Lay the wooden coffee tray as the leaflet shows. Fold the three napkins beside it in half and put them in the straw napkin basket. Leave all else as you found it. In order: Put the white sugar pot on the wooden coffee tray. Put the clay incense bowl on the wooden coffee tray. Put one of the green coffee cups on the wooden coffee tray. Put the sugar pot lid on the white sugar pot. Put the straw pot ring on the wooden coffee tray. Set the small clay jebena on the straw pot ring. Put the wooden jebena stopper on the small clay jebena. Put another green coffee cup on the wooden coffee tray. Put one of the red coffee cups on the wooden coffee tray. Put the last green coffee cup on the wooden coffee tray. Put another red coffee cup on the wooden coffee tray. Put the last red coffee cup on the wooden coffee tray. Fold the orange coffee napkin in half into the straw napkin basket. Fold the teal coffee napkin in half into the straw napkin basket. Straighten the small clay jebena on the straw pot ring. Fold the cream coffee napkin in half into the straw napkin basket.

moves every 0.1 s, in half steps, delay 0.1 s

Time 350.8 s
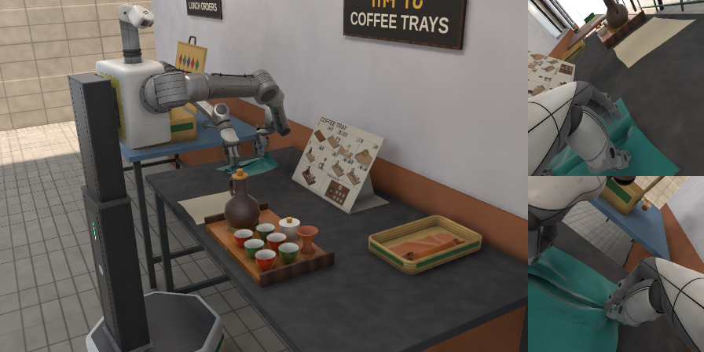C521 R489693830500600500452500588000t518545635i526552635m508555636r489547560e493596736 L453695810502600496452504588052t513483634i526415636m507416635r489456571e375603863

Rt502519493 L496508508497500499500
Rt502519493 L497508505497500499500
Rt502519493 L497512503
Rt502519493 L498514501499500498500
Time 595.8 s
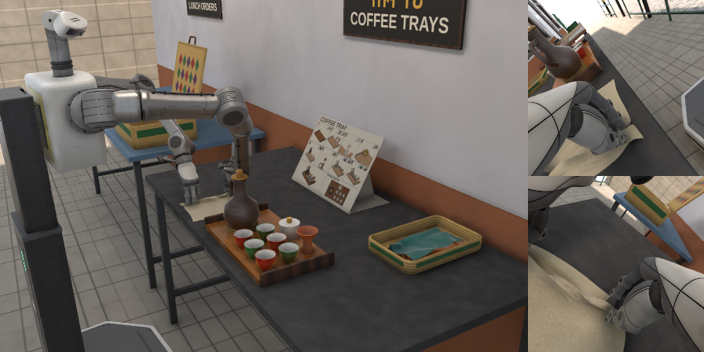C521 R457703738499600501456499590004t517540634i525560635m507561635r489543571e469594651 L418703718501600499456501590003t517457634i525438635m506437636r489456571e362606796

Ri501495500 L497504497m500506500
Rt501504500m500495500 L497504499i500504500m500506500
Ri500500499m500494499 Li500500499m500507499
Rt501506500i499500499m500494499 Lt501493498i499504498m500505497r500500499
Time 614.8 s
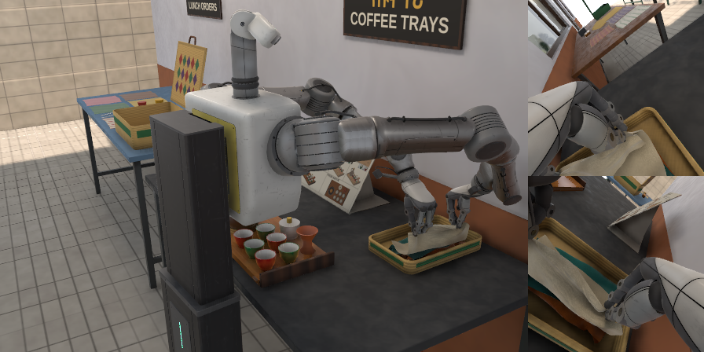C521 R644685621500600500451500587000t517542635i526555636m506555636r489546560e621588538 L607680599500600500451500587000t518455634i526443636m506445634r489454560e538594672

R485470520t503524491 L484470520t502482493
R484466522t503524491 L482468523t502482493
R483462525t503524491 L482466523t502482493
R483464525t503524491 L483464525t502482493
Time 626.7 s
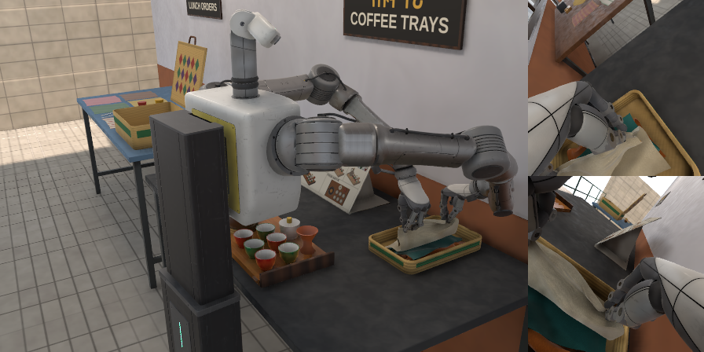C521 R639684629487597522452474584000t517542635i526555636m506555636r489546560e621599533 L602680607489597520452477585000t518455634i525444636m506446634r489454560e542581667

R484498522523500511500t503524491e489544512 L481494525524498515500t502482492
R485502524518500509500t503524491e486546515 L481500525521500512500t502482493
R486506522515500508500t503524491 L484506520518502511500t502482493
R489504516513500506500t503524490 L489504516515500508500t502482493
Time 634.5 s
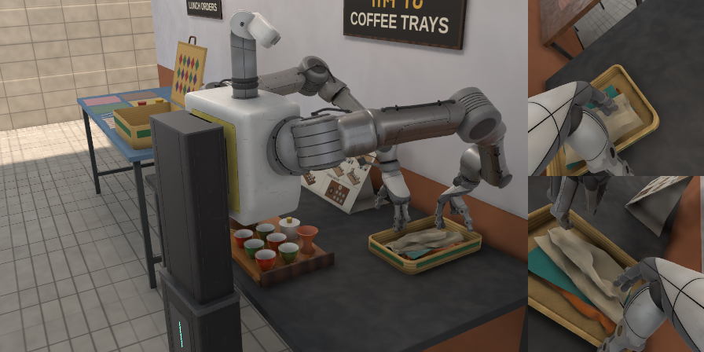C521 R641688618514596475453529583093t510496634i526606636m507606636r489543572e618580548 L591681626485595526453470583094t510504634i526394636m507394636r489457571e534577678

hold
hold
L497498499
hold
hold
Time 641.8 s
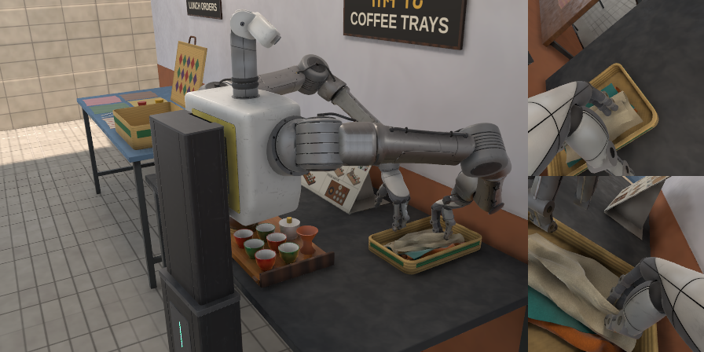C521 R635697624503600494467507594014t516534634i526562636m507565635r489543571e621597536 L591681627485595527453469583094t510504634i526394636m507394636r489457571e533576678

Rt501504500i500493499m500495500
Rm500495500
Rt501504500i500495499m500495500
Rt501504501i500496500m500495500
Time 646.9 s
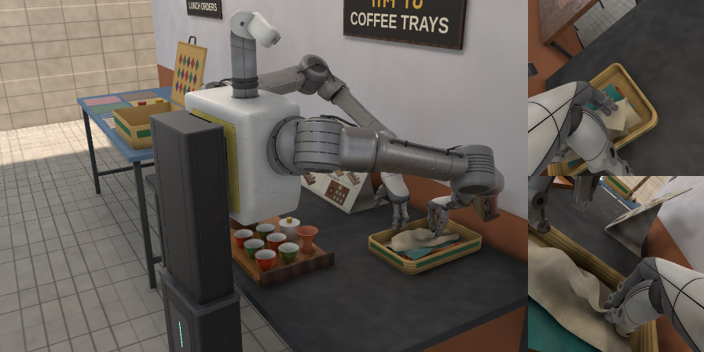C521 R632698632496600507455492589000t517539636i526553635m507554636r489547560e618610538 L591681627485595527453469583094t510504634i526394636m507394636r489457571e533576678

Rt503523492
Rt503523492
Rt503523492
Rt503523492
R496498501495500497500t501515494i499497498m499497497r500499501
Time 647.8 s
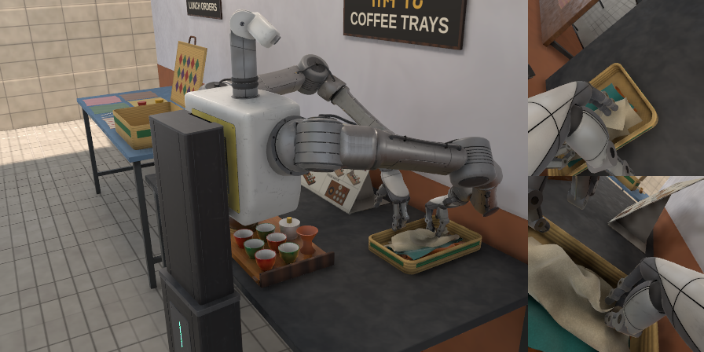C521 R632699632499600501455499589025t515530635i527570639m507571636r489544568e618607541 L591681627485595527453469583094t510504634i526394636m507394636r489457571e533576678

R499496496i498511498
Rt500498500i498504499
R499498498
R499498498
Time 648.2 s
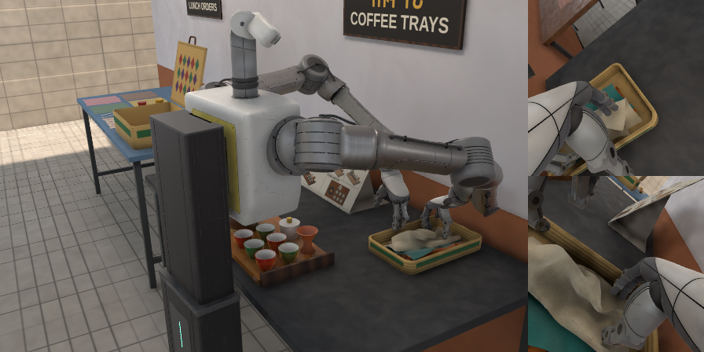C521 R632699632499600501455499589054t513516634i526585635m507586635r489543571e618607541 L591681627485595527453469583094t510504634i526394636m507394636r489457571e533576678

R499498498
R501498496
hold
hold
R499498498
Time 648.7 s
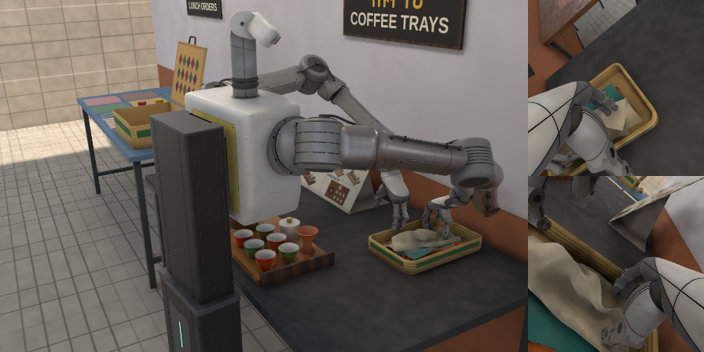C521 R633699632499600501455499589053t513516634i526586635m507586635r489543571e618607541 L591681627485595527453469583094t510504634i526394636m507394636r489457571e533576678

hold
R499498498
R499498496
R499498496
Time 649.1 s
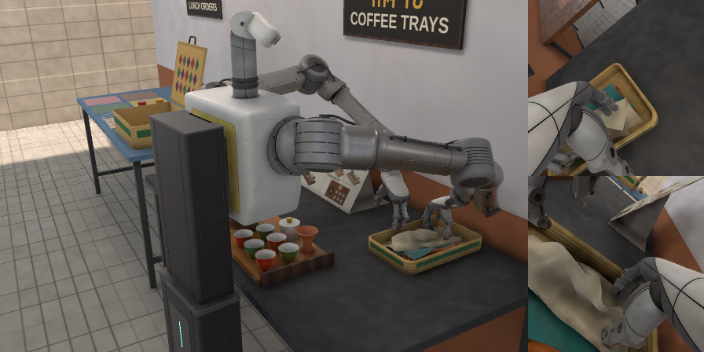C521 R633699631499600501455499589053t513516634i526586635m507586635r489543571e618607541 L591681627485595527453469583094t510504634i526394636m507394636r489457571e533576678

R499498496
R499498498
hold
hold
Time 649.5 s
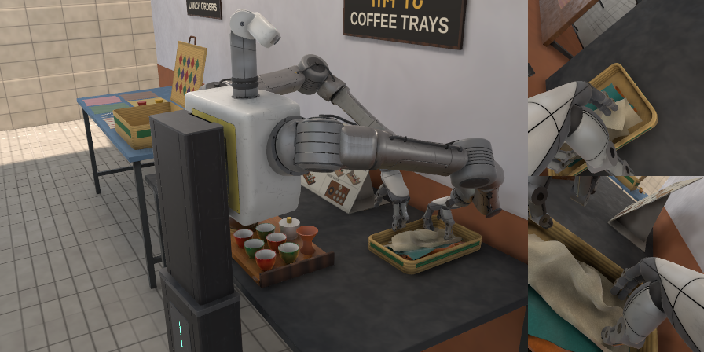C521 R634699631499600501455499589053t513516634i526586635m507586635r489543571e618607540 L591681627485595527453469583094t510504634i526394636m507394636r489457571e533576678

R497490499
R497482499
R497474499
R497468499
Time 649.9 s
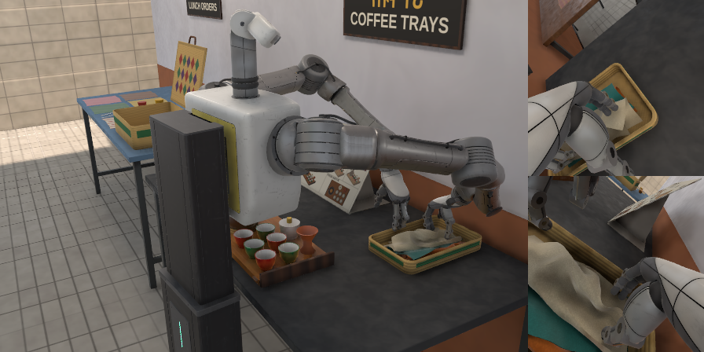C521 R634698631499600501455499589053t513516634i526586635m507586635r489543571e619606540 L591681627485595527453469583094t510504634i526394636m507394636r489457571e533576678

R499462498497500499500
R501458497
R505458496497498499500
R511462490495496497500
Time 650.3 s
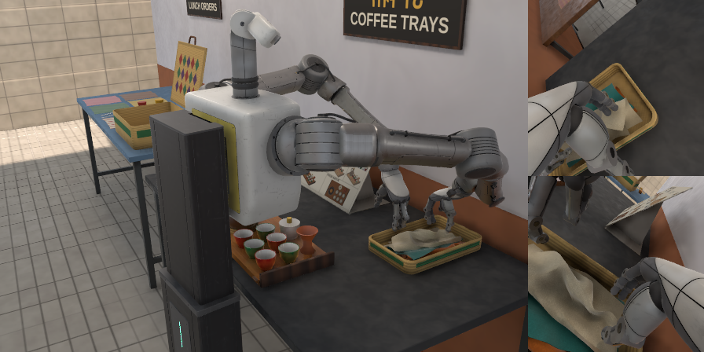C521 R634690631500600500455500589053t513516634i526586635m507586635r489543571e620600539 L591681627485595527453469583094t510504634i526394636m507394636r489457571e533576678

R517466488492496496500
R517466488492498496500
R518466490492498496500
R519466487492496496500
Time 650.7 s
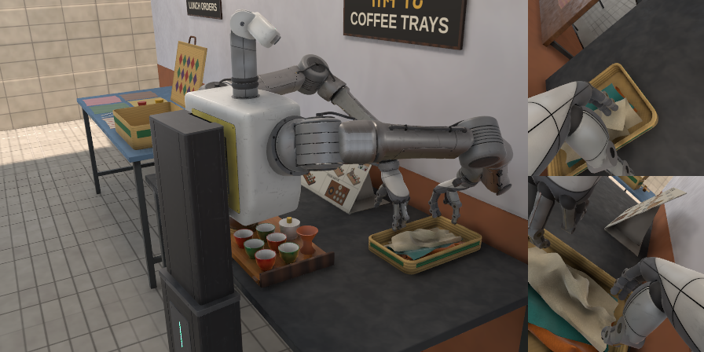C521 R638683628502600496453505588053t513516634i526586635m507586635r489543571e621593539 L591681627485595527453469583094t510504634i526394636m507394636r489457571e533576678

R515470489494496496500
R512474492495498497500
R508482493496498499500
R507486496497498499500
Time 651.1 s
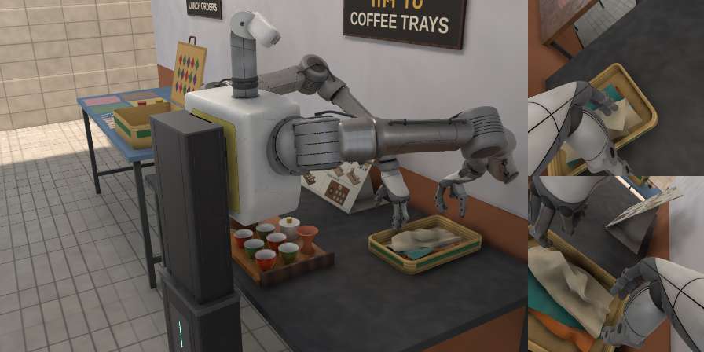C521 R642677626505600492451510587053t513516634i526586635m507586635r489543571e621588540 L591681627485595527453469583094t510504634i526394636m507394636r489457571e533576678

hold
hold
hold
L499506503497500499500
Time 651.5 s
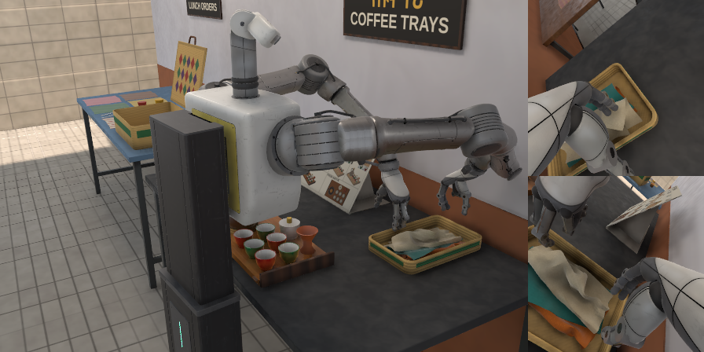C521 R643676626505599491450511586053t513516634i526586635m507586635r489543571e621587540 L591681627485595527453469583094t510504634i526394636m507394636r489457571e533576678

L499516504
L501524508497500499500
L501528508497500497500
L501530508495500497500
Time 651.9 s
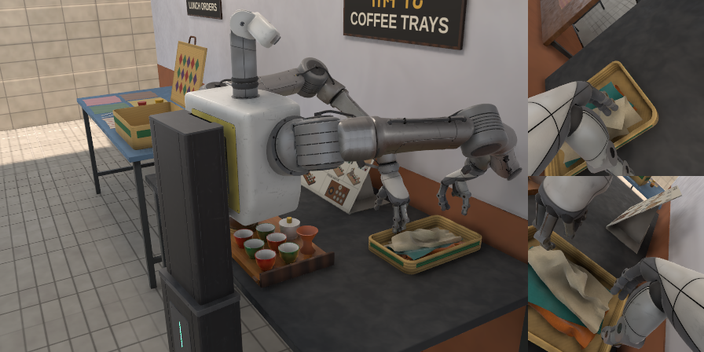C521 R643676626505599491450511586053t513516634i526586635m507586635r489543571e621587540 L591684628485595526453470583094t510504634i526394636m507394636r489457571e533579679

L501528510495500497500
L501522508
L500518506
L498512501499500498500
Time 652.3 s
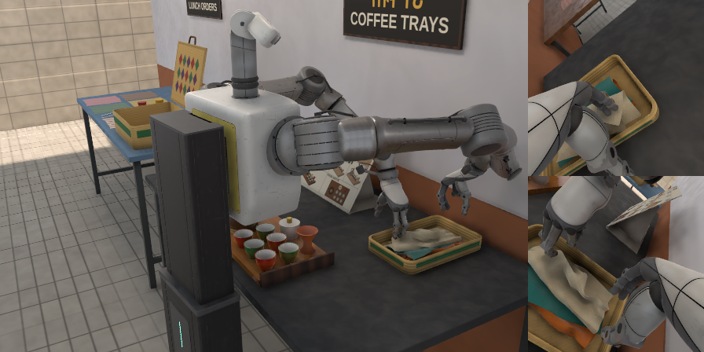C521 R643676626505599491450511586053t513516634i526586635m507586635r489543571e621587540 L592690630487596523453474584094t510504634i526394636m507394636r489457571e531586681

L497512499
L497510499
L497510499
L498510501
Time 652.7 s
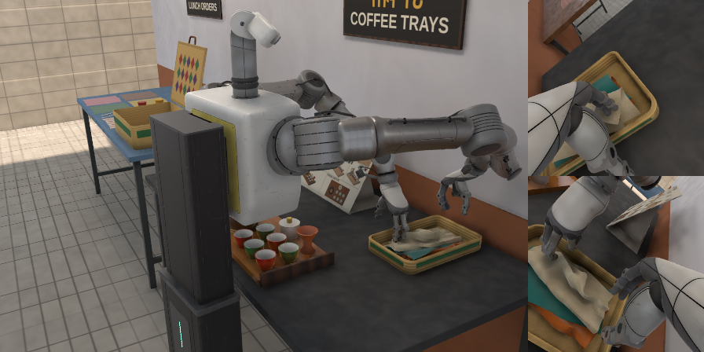C521 R643676626505599491450511586053t513516634i526586635m507586635r489543571e621587540 L592693630487597522453474584094t510504634i526394636m507394636r489457571e531589681

L497510499
L496506493
L494504489
L496500487
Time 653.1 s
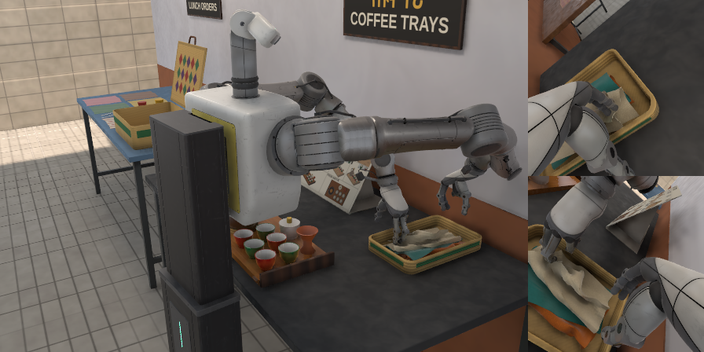C521 R643676626505599491450511586053t513516634i526586635m507586635r489543571e621587540 L592695630487597522453474584094t510504634i525394636m507394636r489457571e532590680

L496498487m500500499
L496498487
L496498487
L497498486
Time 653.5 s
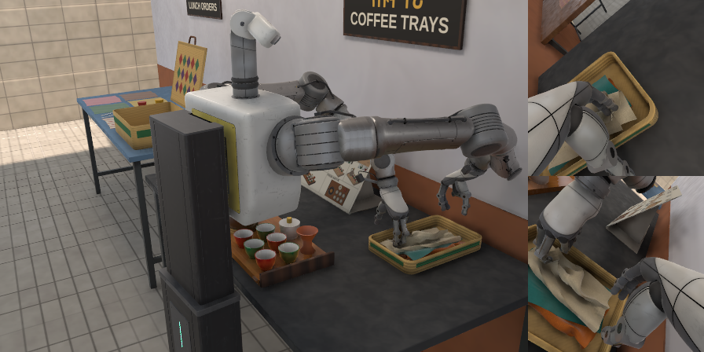C521 R643676626505599491450511586053t513516634i526586635m507586635r489543571e621587540 L592696627487597523453474584094t510504634i525394636m507394635r489457571e533590679

L497498486
L496498487
L494498489
L496498493
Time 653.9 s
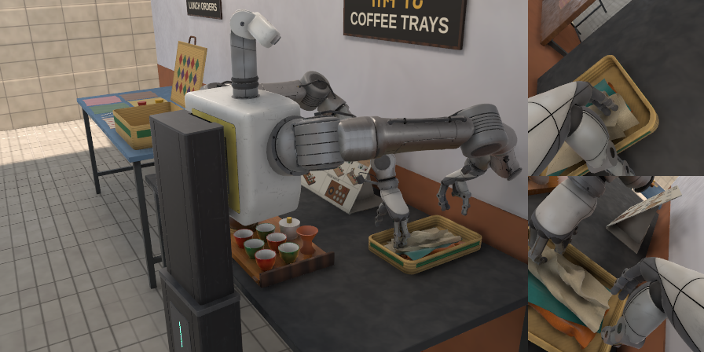C521 R643676626505599491450511586053t513516634i526586635m507586635r489543571e621587540 L592695624487597523453474584094t510504634i525394636m507394635r489457571e534589677

hold
hold
hold
L497498497
L496498493
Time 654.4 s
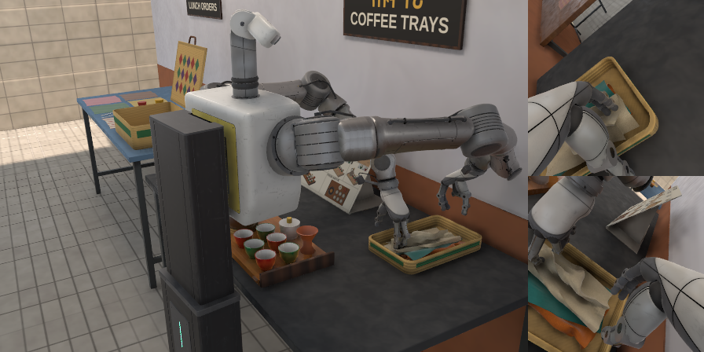C521 R643676626505599491450511586053t513516634i526586635m507586635r489543571e621587540 L592695623487597523453474584094t510504634i525394636m507394635r489457571e535589677

L497498491
L496498489500498500500
L496498489
L496498489
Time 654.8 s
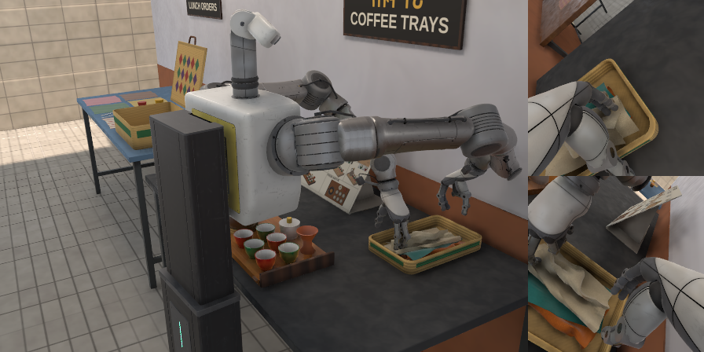C521 R643676626505599491450511586053t513516634i526586635m507586635r489543571e621587540 L591695621487597522452474584094t510504634i525394636m507394635r489457571e535588676

L499498490
L497498491
L496498489
L496498489
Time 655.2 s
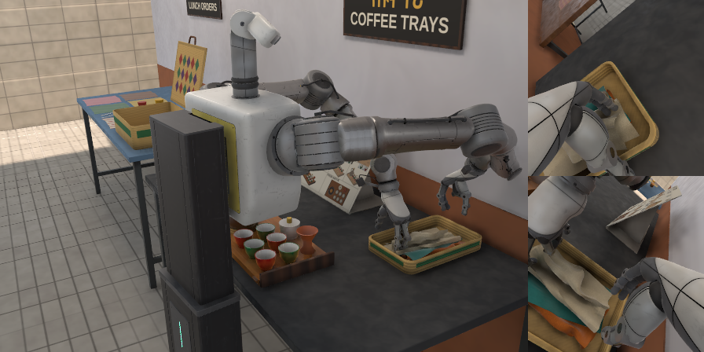C521 R643676626505599491450511586053t513516634i526586635m507586635r489543571e621587540 L591696619487597522452474584094t510504634i525394636m507394635r489457571e537588675

L497498491
L496498493
hold
L497498499
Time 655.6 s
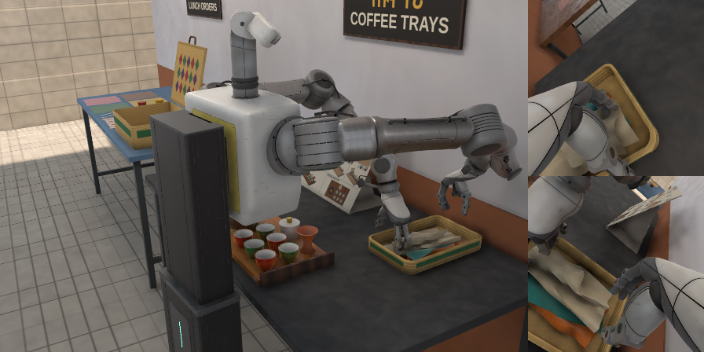C521 R643676626505599491450511586053t513516634i526586635m507586635r489543571e621587540 L591695618487597522452474584094t510504634i525394636m507394635r489457571e537587674

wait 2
L498492501
L496484501
L497474503
L498470507
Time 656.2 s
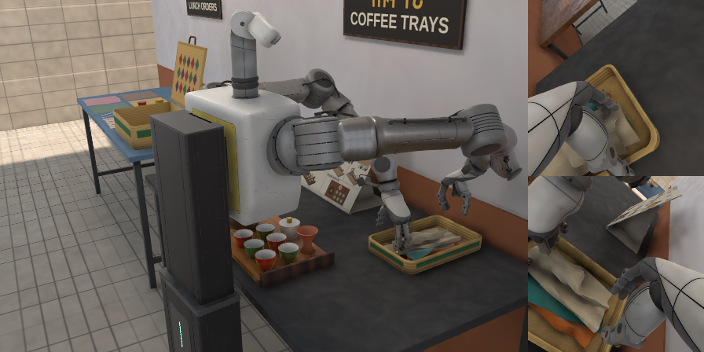C521 R643676626505599491450511586053t513516634i526586635m507586635r489543571e621587540 L591694618487597522452474584094t510504634i525394636m507394635r489457571e537586674

L498470520
L498476532
L498486539
L497496541
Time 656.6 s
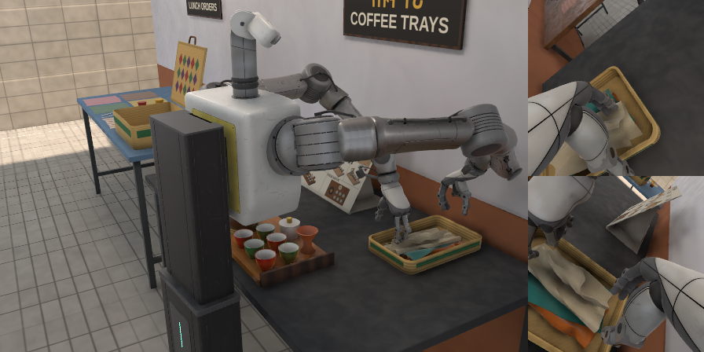C521 R643676625505599491450511586053t513516634i526586635m507586635r489543571e621587540 L591689621487597522452474584094t510504634i525394636m507394635r489457571e535583677

L497498541
L499500542
L500510538
L498520530
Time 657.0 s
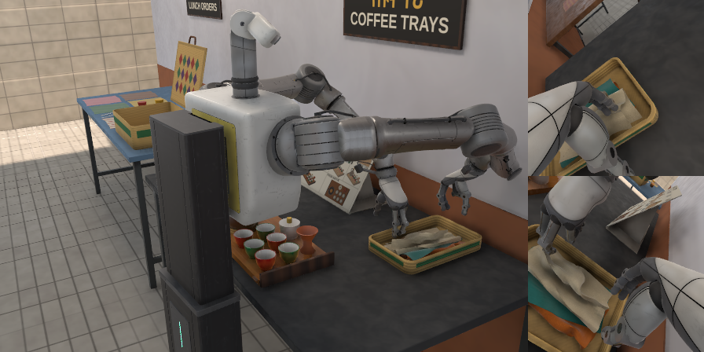C521 R643676626505599491450511586053t513516634i526586635m507586635r489543571e621587540 L591688630487597522452474584094t510504634i525394636m507394635r489457571e530584682

L498524518
L498524507
L497520499
L497514499
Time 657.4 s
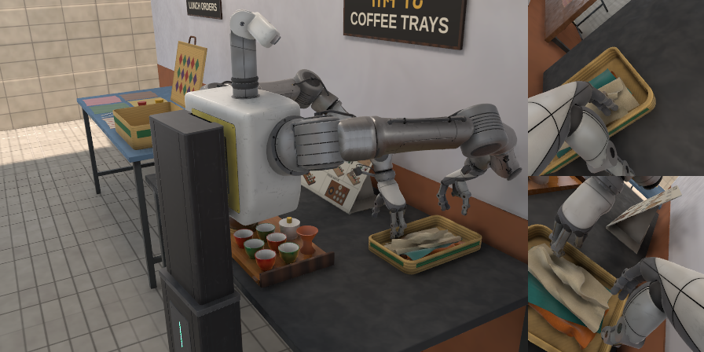C521 R643676626505599491450511586053t513516634i526586635m507586635r489543571e621587540 L591693635487597522452474584094t510504634i525394636m507394635r489457571e529589683

L497508499
hold
hold
hold
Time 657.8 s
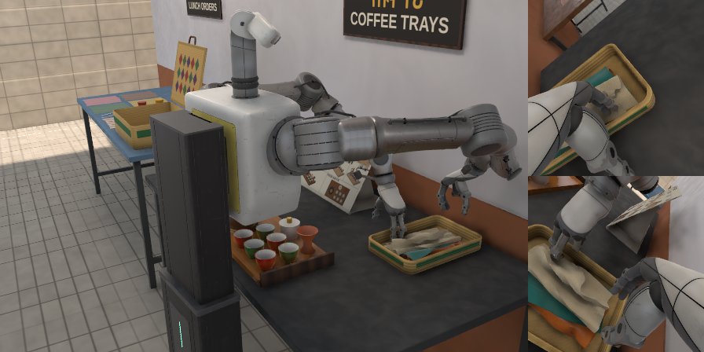C521 R643676626505599491450511586053t513516634i526586635m507586635r489543571e621587540 L591696635487597522452474584094t510504634i525394636m507394635r489457571e529591683

L497500499
L497502499500502500500
L497504499
L498504501
hold
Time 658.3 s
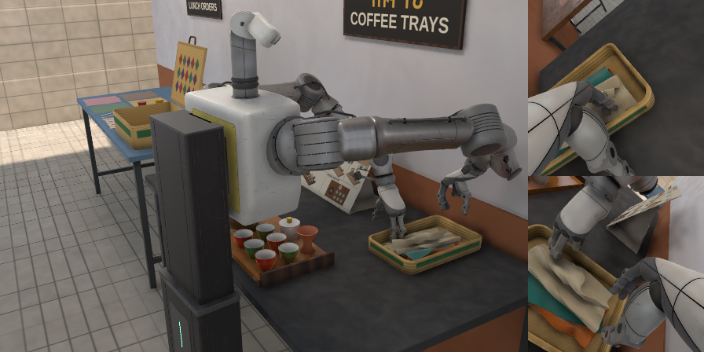C521 R643676626505599491450511586053t513516634i526586635m507586635r489543571e621587540 L591696634487597522453474584094t510504634i525394636m507394635r489457571e529591682

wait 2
L497498497
L494498494
L491500492
L489500493
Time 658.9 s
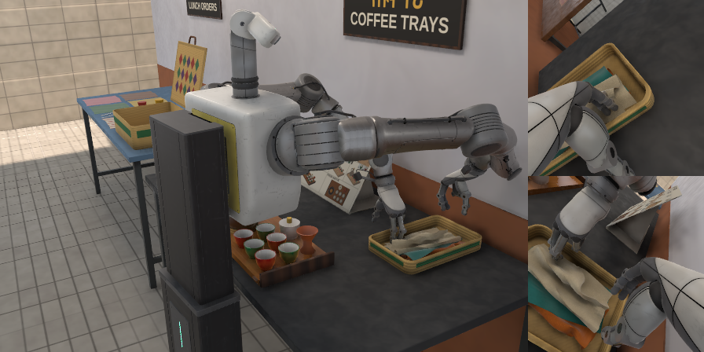C521 R643676626505599491450511586053t513516634i526586635m507586635r489543571e621587540 L591697634487597522453474584094t510504634i525394636m507394635r489457571e529592682

L489498493
L489498493
L491500492
L491500492
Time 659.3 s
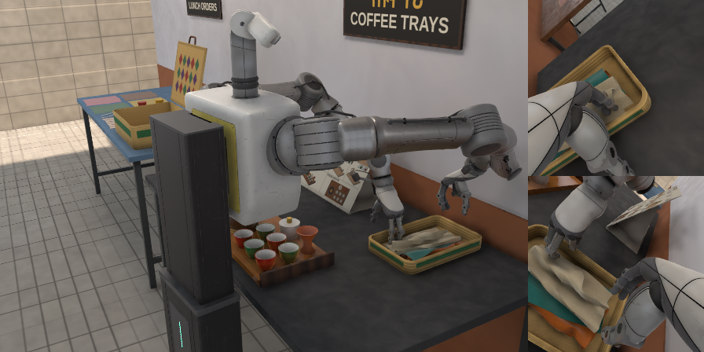C521 R643676626505599491450511586053t513516634i526586635m507586635r489543571e621587540 L589697633487597522453474584094t510504634i525394636m507394635r489457571e529591682

L491498492
L492498494
hold
hold
